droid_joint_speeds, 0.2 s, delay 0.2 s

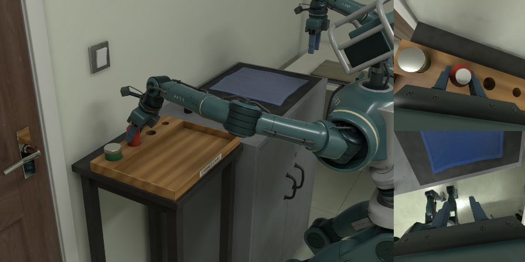R joints 155 59 -113 103 -50 115 -134, 327 -303 219, 0 0 -100, 0 -100 0, 46. L joints 118 44 -121 63 102 -63 22, 660 389 63, 48 5 -87, 10 -99 0, 40. Torso joints 258. Base. Camera -221 1447 767, 46 -76 -45, -85 -52 0

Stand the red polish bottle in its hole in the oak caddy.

[0.00, 0.00, 0.00, 0.00, 0.00, 0.00, 0.00, 0.58, -0.01, 0.02, 0.00, 0.04, -0.02, 0.02, 0.02, 0.72, 0.000, 0.000, 0.000, 0.00]
